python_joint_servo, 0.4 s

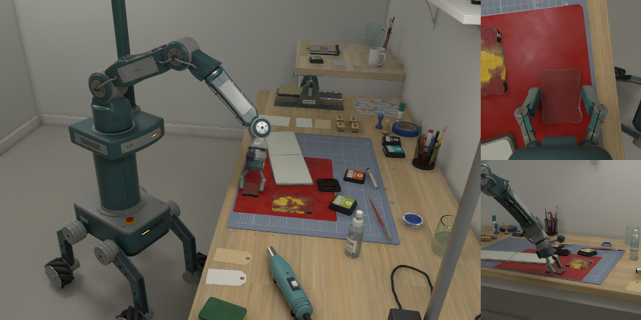R joints -12 58 75 135 -49 109, 664 32 19, 21 -50 -84, -91 -40 1, 53. Base. Camera 1340 -993 798, -51 72 -48, 81 59 2
arm.servo_j([-0.214, 1.020, 1.309, 2.364, -0.862, 1.902])
arm.gripper.move(0.053)
base.move(0.000, 0.000, 0.000)

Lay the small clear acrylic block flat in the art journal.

arm.servo_j([-0.215, 0.980, 1.319, 2.381, -0.883, 1.877])
arm.gripper.move(0.039)
